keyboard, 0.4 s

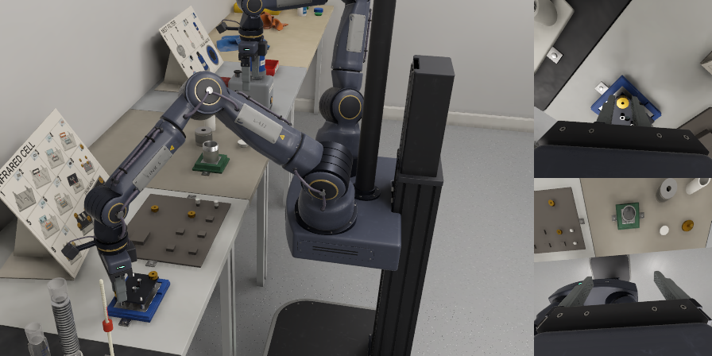R -39 586 1602, 0 100 0, 20 0 98, 110. L -316 854 983, 0 100 1, -47 0 88, 29. Base. Camera 900, 1 50 87, 100 -1 0

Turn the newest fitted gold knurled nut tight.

L> q2 x16
